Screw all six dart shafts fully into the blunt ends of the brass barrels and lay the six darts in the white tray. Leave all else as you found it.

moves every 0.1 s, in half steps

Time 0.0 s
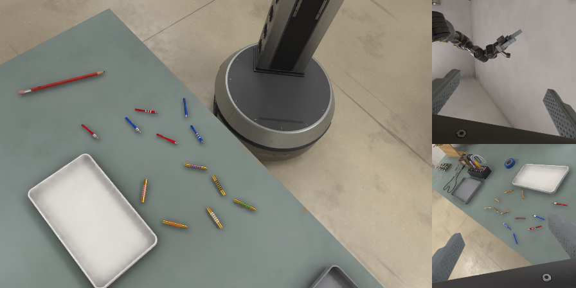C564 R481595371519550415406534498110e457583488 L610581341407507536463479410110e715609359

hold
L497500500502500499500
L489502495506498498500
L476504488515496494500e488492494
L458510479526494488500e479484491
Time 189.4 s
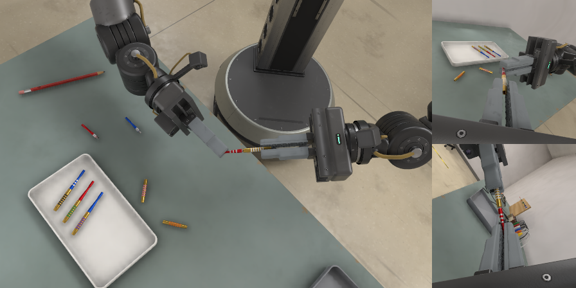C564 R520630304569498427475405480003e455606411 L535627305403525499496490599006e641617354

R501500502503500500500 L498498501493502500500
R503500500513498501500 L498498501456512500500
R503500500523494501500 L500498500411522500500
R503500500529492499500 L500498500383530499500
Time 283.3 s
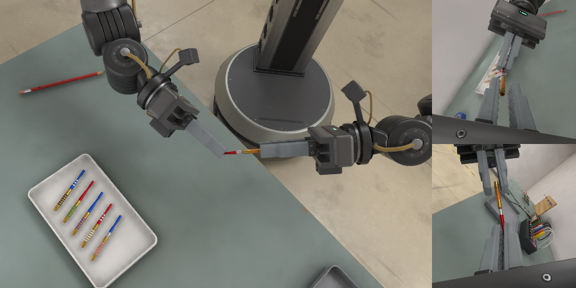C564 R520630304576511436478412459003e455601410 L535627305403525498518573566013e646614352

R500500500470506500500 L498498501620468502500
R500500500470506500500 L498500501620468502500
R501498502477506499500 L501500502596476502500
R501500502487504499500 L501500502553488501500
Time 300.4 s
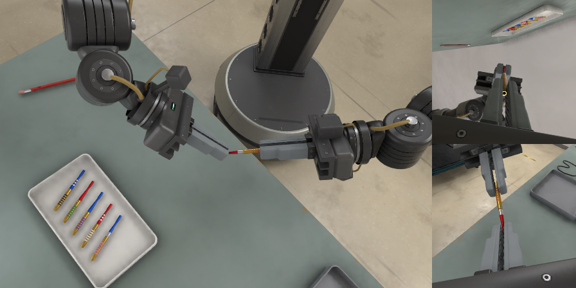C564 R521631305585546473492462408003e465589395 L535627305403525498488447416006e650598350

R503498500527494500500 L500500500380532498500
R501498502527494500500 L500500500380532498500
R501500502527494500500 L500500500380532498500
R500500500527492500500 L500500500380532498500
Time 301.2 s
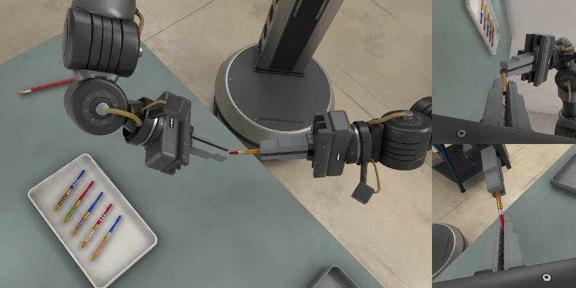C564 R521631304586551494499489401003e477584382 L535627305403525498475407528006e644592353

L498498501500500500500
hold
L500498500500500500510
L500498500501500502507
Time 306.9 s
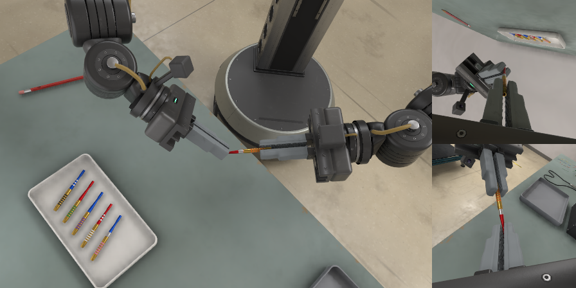C564 R521631305584541463488448415003e461591400 L534627305403525498501495400006e651602350

R502500499530492500500 L501500502380532498500
R502500499530494500500 L503500500383532499500
R500500500530492500500 L500498500380532498500
R500500500530492500500 L500500500378532499500
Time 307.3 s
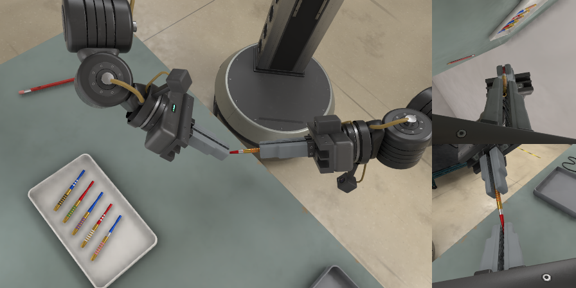C564 R521631305585547475492464407003e466587393 L535627305403525498484432429006e649597351

R500500500529492499500 L500498500380532498500
R501500502530494500500 L503500500378532499500
R503500500530494500500 L502500499380532498500
R500500500526494501500 L502500499403526499500
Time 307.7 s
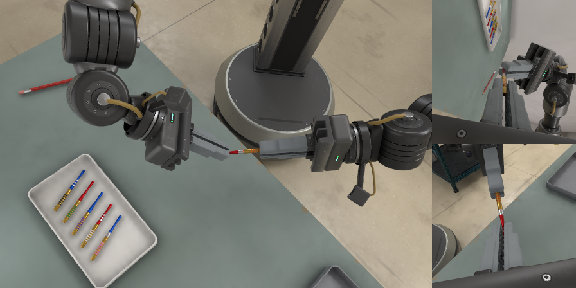C564 R521631305586551490497486401003e473584385 L535627305403525498475404514006e646593352

R502500499 L500498500447514499500
L501500502483504500500
L500498503
hold
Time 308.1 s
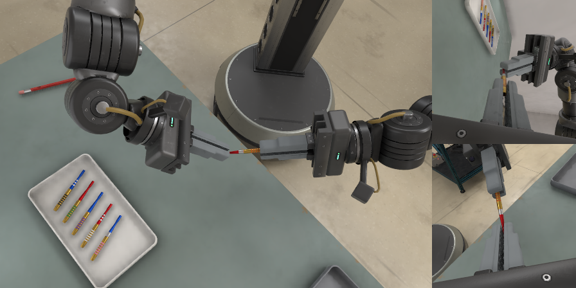C564 R521631305586551493499489401003e476584382 L535627305403525498475407529005e644592352

hold
hold
L500500500500500500511
hold
hold
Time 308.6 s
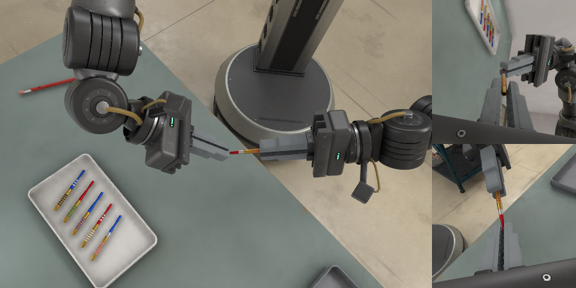C564 R521631305586551493499489401003e476584382 L535627305403526498475407528015e644592353

hold
hold
hold
R488502501500502500500
R466508500500506500500
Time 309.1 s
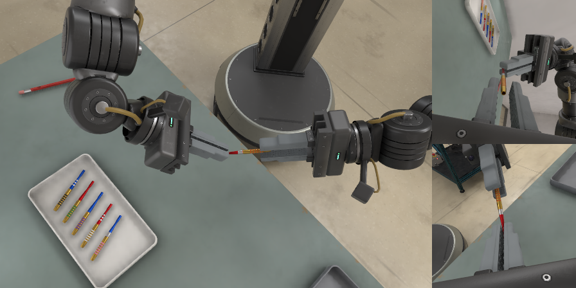C564 R520631305586551493498489401003e476584382 L535627305403525498475407528016e644592353

R442514495506522501500
R432518485508544501500
R434516477512564503500
R440512472512572503500
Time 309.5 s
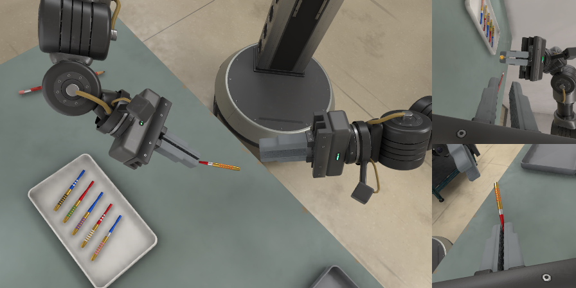C564 R508635301579553470468495405003e469587390 L534627305403525498475407528016e644592353

R446508467514574502500 L501498502
R450508462514574502500
R453508460515574504500
R456508460514574505500
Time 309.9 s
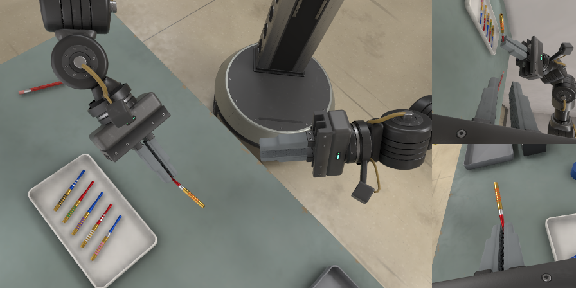C564 R499636295560558445431502427003e462590399 L535627305403525498475407528016e644592353

R461508459514574505500
R462506458514574505500e511484487
R464506457514574502500e524478468
R464506457515574504500
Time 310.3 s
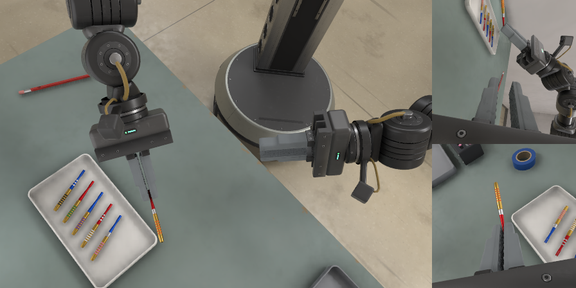C564 R490638286522566428403506475003e463588398 L535627305403525498475407528016e644592353

R465512459515574504500
R465514459514572505500
R465526461514572505500
R468540466514572505500
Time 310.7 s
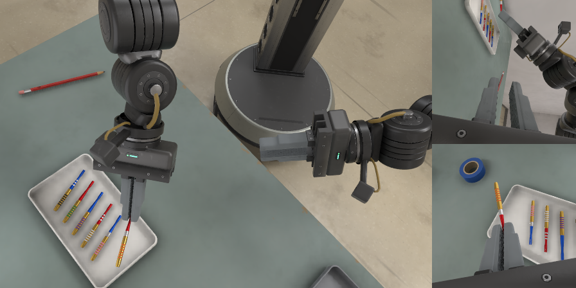C564 R483641278487573433403504523003e473584386 L535627305403525498475407528016e644592353

R476552478514562505500
R486558488510542503500
R493548497504522502500
R498528501501508502500
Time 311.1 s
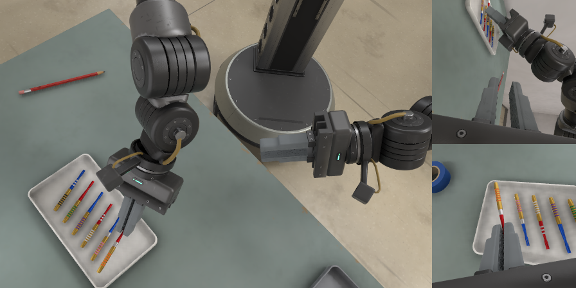C564 R481651276469576442412500547003e484588375 L535627305403525498475407528016e644592353

hold
hold
R501500502
hold
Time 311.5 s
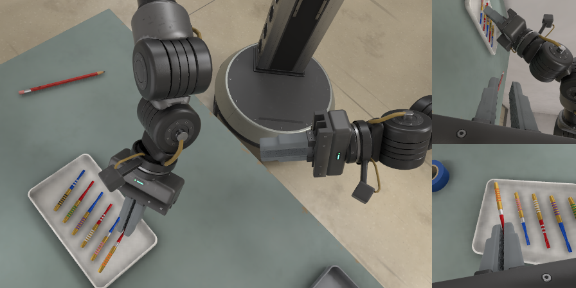C564 R481652276469576442412500547003e485588374 L535627305403525498475407528016e644592353

hold
hold
R502508499
R500518500
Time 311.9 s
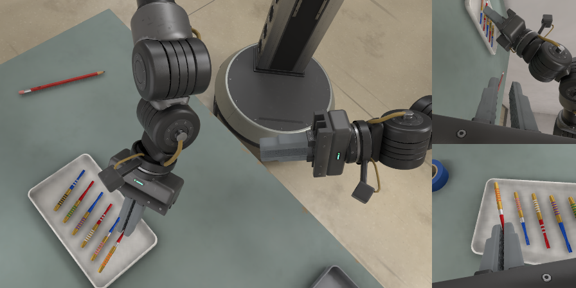C564 R481653276469576442412500547003e485588374 L535627305403525498475407528016e644592353

R500526500
R498524501
R500520500
R500516500
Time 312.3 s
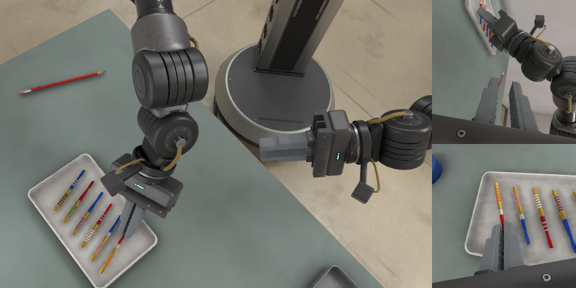C564 R481657276469576442412500547003e484591374 L535627305403525498475407528016e644592353

R500512500
R500506500500500500513
hold
hold
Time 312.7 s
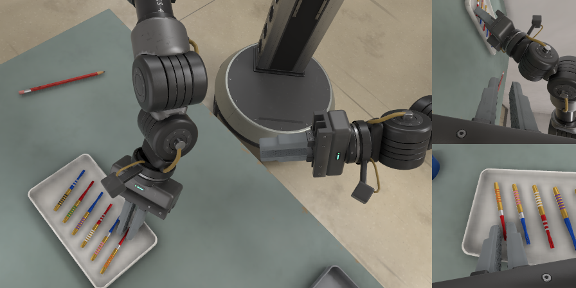C564 R480659276469576442412500547008e485592374 L535627305403525498475407528016e644592353

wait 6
R500498500
hold
hold
R500472503
R499440506e498458511
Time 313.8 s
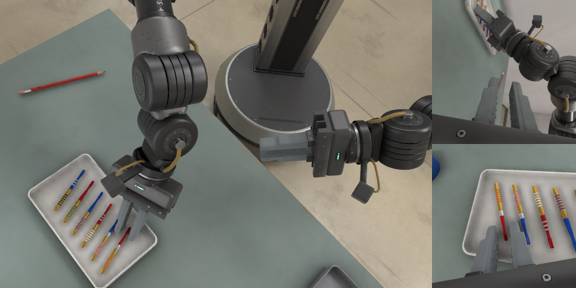C564 R480657276469576442412500547016e484591374 L535627305403525498475407528016e644592353

R492402523496500501500
R487386547492500503540
R476378572489500505540
R471382586490500507540
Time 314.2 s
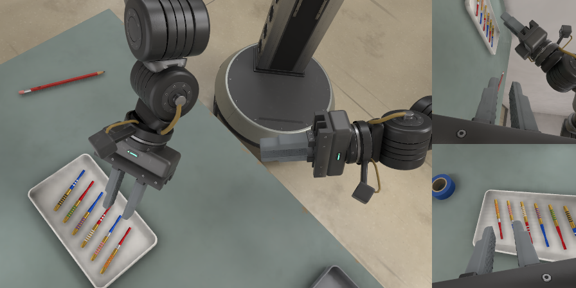C564 R478637284468572439412501547031e477580383 L535627305403525498475407528016e644592353

R468390592490500507540
R471400590490500507540
R476420576492500503540
R481442556497500502530
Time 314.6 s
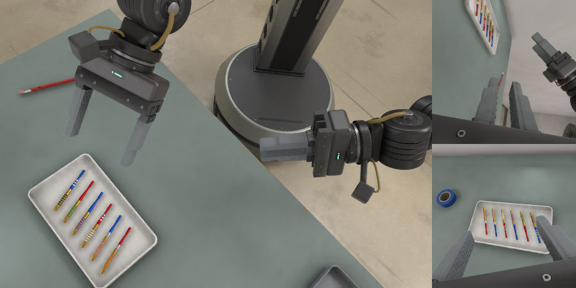C564 R472617301466567434411500546089e466573399 L535627305403525498475407528016e644592353

R488470531
R497488512
R500500503500502500500
hold
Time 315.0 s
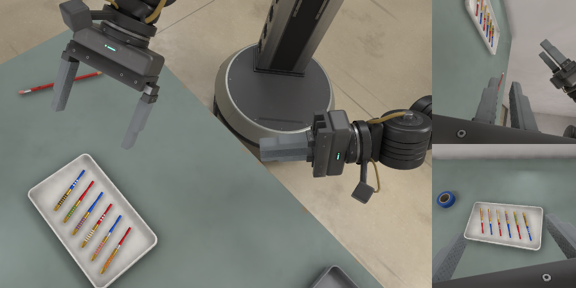C564 R471613305465566434412500547105e465572402 L535627305403525498475407528016e644592353

R500500500
hold
hold
hold
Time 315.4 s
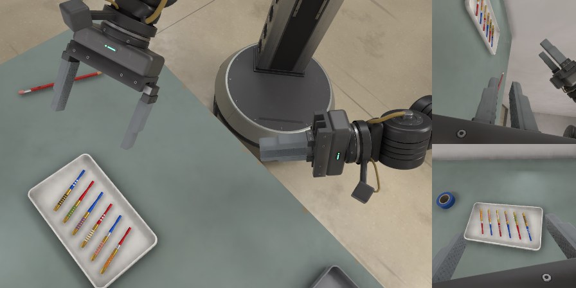C564 R471614305465566434412500547105e465572402 L535627305403525498475407528016e644592353

hold
hold
hold
hold
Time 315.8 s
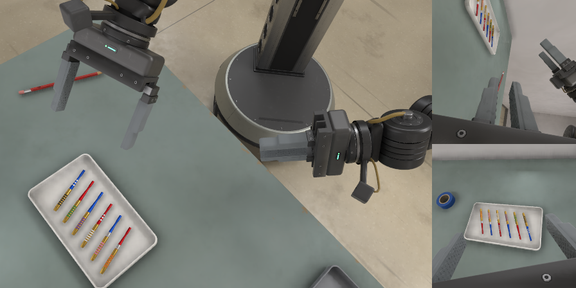C564 R471614305465566434412500547105e465572402 L535627305403525498475407528016e644592353

done
